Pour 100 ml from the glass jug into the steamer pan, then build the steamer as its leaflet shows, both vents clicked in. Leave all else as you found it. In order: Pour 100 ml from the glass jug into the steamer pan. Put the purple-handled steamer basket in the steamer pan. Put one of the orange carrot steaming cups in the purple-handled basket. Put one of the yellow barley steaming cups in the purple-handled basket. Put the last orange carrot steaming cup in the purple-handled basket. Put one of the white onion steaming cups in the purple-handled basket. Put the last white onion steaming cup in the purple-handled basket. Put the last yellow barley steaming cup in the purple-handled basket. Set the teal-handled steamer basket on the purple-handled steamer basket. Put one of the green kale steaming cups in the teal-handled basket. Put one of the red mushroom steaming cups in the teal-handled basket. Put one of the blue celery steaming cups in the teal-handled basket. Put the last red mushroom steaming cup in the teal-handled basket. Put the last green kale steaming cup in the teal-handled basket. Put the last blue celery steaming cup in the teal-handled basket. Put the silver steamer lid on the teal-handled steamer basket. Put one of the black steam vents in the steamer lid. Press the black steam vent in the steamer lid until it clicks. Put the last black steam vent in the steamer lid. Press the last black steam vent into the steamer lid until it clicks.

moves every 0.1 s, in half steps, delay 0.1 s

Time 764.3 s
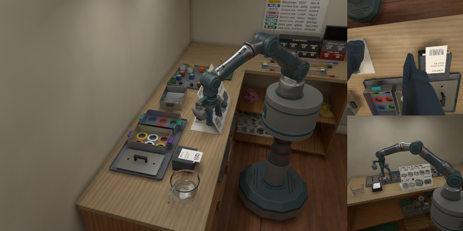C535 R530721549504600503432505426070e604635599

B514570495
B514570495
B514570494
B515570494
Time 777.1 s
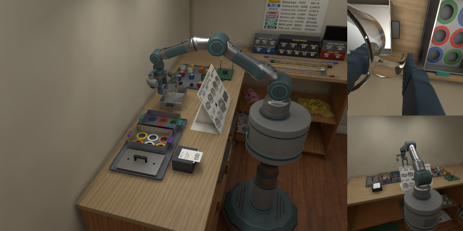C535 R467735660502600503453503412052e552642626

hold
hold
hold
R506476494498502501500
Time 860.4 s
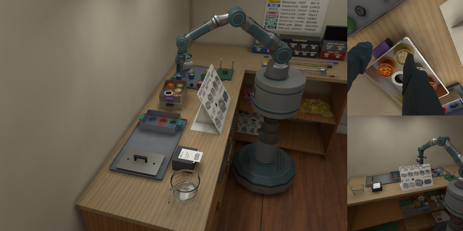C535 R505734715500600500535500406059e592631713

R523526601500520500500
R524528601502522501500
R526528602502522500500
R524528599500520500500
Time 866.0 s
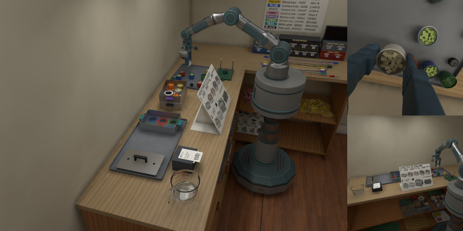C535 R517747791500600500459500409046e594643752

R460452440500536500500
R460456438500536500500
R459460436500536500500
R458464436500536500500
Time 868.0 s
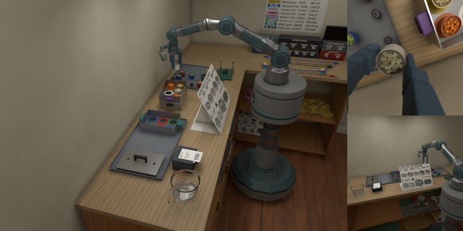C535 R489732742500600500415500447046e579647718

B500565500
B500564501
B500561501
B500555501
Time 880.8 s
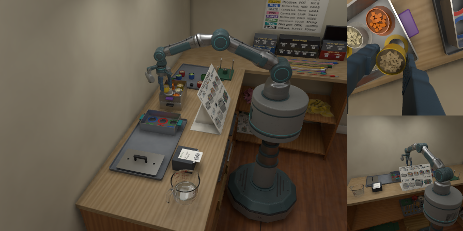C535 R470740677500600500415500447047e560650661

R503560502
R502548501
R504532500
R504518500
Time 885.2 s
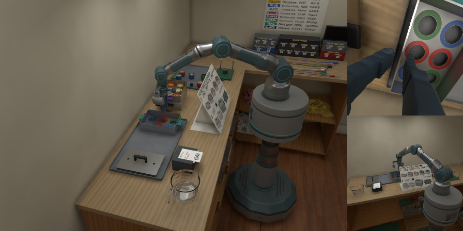C535 R470754638500600500470500405022e558652642

R506532500
R504540501
R503538501
R503530503
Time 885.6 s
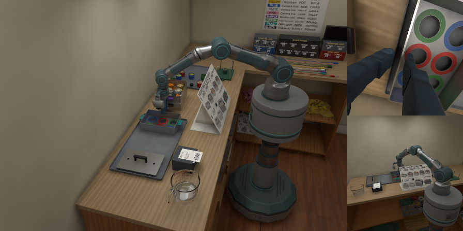C535 R471760638500600500469500405022e557655642

R506520506
R507514508
R504508507
R504506505
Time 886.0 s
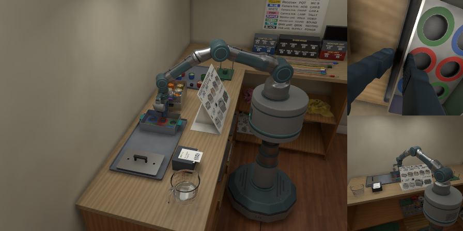C535 R471766639500600500469500405022e556657642

hold
hold
hold
R503496501500500500478
hold
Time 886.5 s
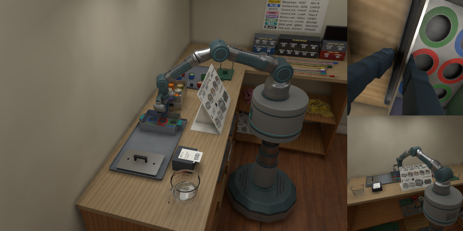C535 R471767640500600500469500405022e555658642

hold
hold
hold
hold
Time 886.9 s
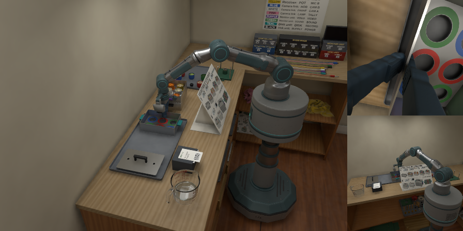C535 R471767640500600500469500405003e555658642

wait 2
R503472501
R504448501500502500500
R513422502498512501500
R527414504498524501500
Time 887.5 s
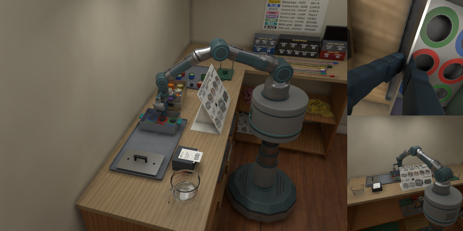C535 R471763640500600501468501405003e557655642

R534416507498532501500
R538428508500536500500
R538434508500536500500
R539434507498536501500
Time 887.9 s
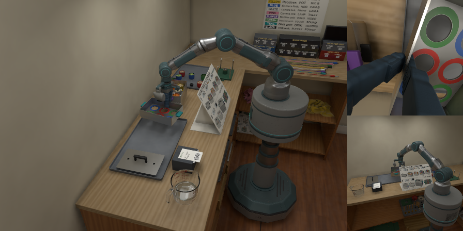C535 R477746641500600501448501415003e564641643

R540436511497538500500
R539442517497538500500
R534458531500536500500
R529474545500536500500
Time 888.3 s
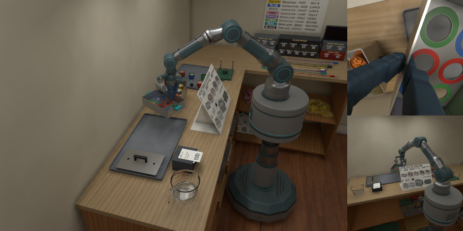C535 R485734643500600500426500433003e572630644

R524488560499536502500
R521494568499536502500
R518494571499536502500
R516494571499536502500
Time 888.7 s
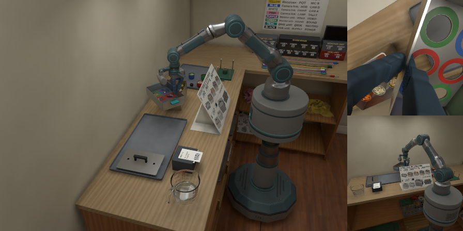C535 R490732655501600500410501456003e576625650

R516494572499536502500
R518496572500538500500
R517494571502538501500
R516494570502536502500
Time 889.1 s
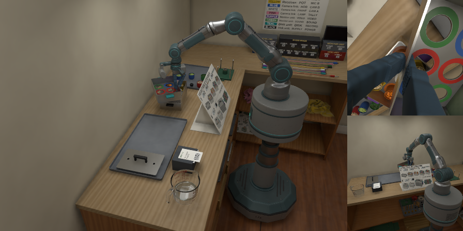C535 R494731670501600500401501483003e577624657

R517494570500536502500
R517496571500536502500
R514496566502532502500
R512496555502528502500
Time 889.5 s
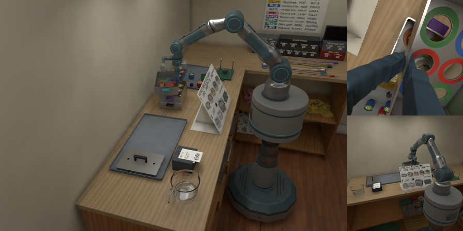C535 R497731685501600499401501511003e579624664

R507494531500516502500
hold
R502494500
R501496498503500503500
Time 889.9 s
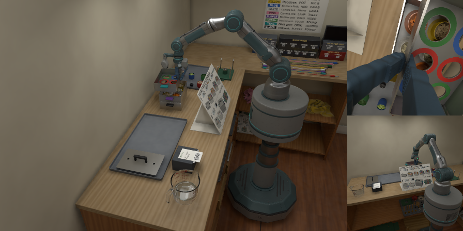C535 R498731693501600499403501524003e579625668

hold
hold
hold
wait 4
R523508492499500504500
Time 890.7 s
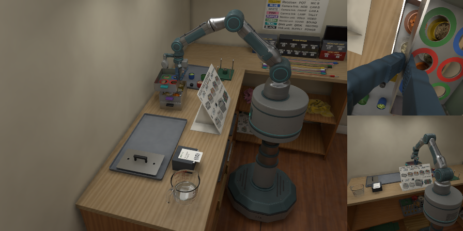C535 R498731693500600500403500524003e580624668

R542520488
R540526488
R521524495
R508524498500500502500
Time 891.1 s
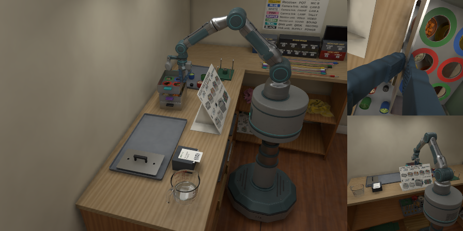C535 R504736691499600500403499524003e583621667

R504520499
R502512500
R500510500
R500504500
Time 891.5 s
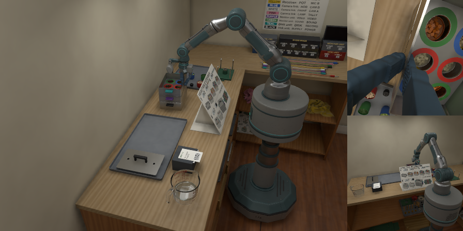C535 R505741691499600500403499524003e581623667

hold
hold
R502496500
hold
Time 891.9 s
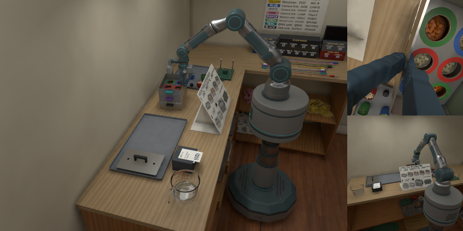C535 R505741691499600500403499524003e581623668

hold
hold
hold
hold
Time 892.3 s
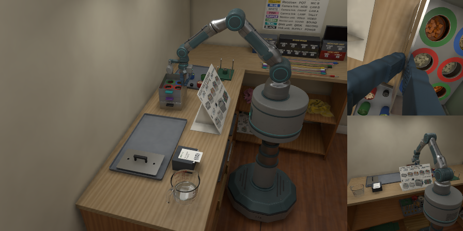C535 R505741691499600500403499524003e581623667

hold
hold
R502498500500500500510
hold
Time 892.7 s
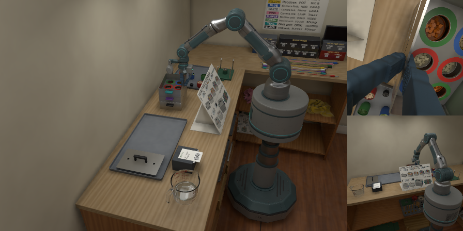C535 R505741691499600500403499524003e581623667

hold
hold
R502496500
R500494498
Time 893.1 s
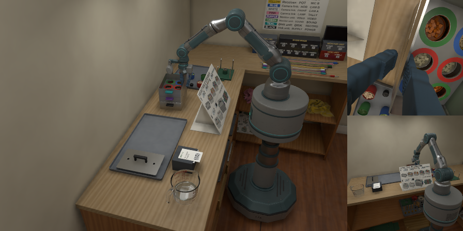C535 R505741691499600500403499524016e581623668

R498486499
R498460499
R503432505500504500500
R517420527500512500500
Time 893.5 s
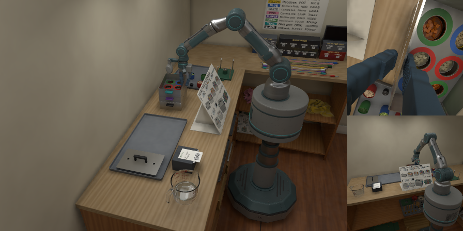C535 R504738691499600500403499524016e582622667

R530428552500518500540
R540446576500524500540
R545466587500528500540
R547494591500530500500
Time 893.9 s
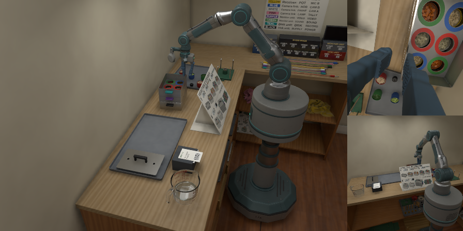C535 R510723701498600500407499536037e590616670

R548518590499530498500
R547536588501530497500
R543542586502530499500
R542546582502530499500
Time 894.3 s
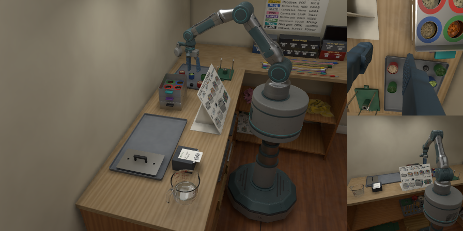C535 R519726720499600499417500556058e593617679

R544548582502530499500
R544546583503530500500
R544546582503528500500
R545548581501528499500
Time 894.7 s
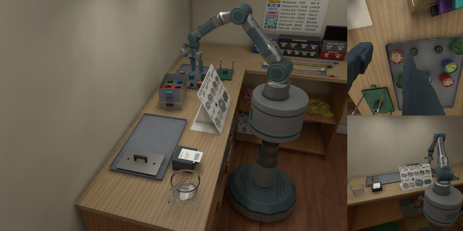C535 R528737739499600500432500573058e593622690

R543548579500530500500
R542546580502530501500
R544546581503530499500
R544546582503528499500
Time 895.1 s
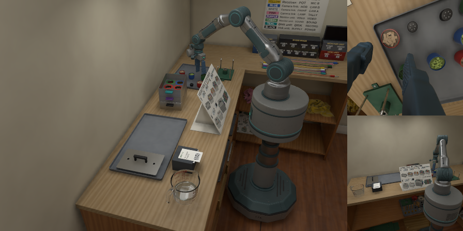C535 R538748757499600499449500586058e594630701

R541546578503528499500
R534538564500524500500
R525526546500518500500
R514510522
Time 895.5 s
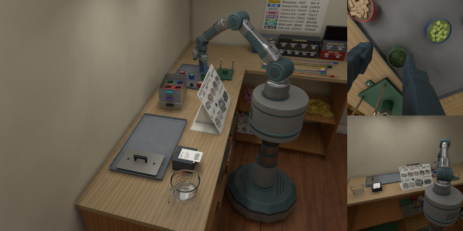C535 R546758774500600499468501595058e596640713

R505500504
hold
hold
hold
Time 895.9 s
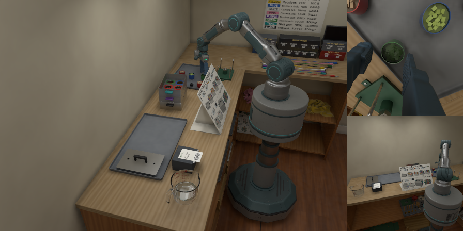C535 R548759777500600499471500596058e596642715

hold
hold
R501496496
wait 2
R501498496
R501504498
R498514499502500501500
R500530500
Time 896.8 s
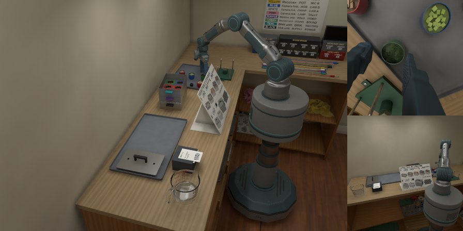C535 R548760777500600500471500596058e596642715

R501540498
R501536496
R502522494
R502508494
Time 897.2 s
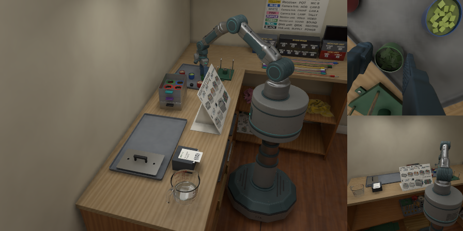C535 R547768777500600500471500596058e595646717

hold
hold
R501496498500500500483
hold
hold
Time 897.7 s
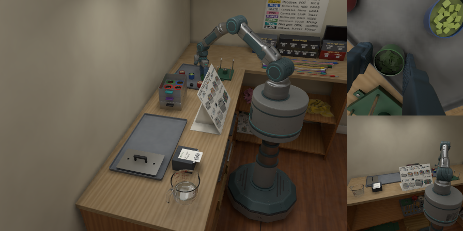C535 R547769777500600500471500596058e594647717

hold
hold
hold
R502496499500500500493
R502496499500500500504
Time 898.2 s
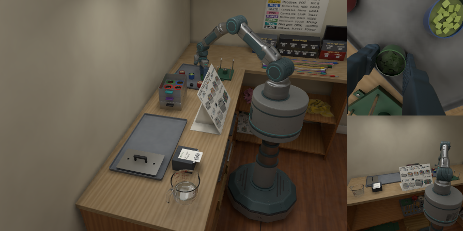C535 R547769777500600500471500596046e594647717

hold
hold
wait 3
R501480496
R501462496
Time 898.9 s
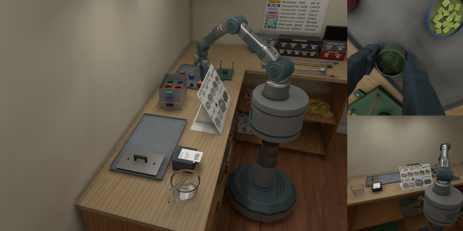C535 R548769777500600500471500596046e594647717

R501444496
R497438495
R481430482
R463426464
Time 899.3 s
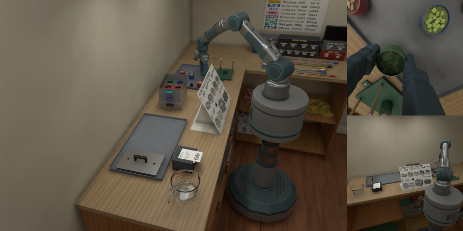C535 R547758776500600500472500596046e596641714

R446428450
R438436443
R435440440500502500500
R433440440500502500500
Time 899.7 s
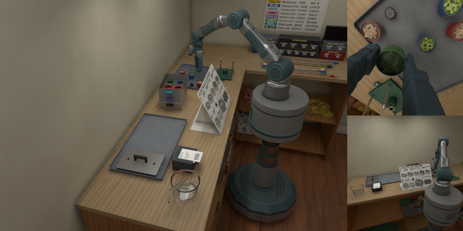C535 R535743766500600500472500596046e594634706

R433442438
R433446438
R431452436
R428460433
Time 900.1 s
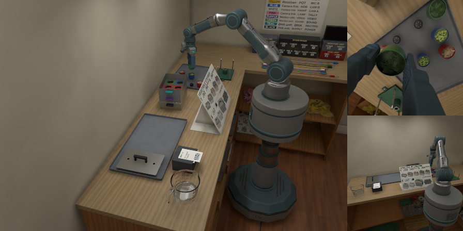C535 R520732753500600501472500596046e589632698

R424470432
R423480429
R423488429
R423494429
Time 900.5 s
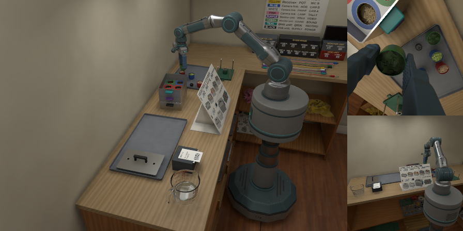C535 R503727739500600500472500596046e581634691

R423496429
R425498430500502500500
R436498441
R453498455
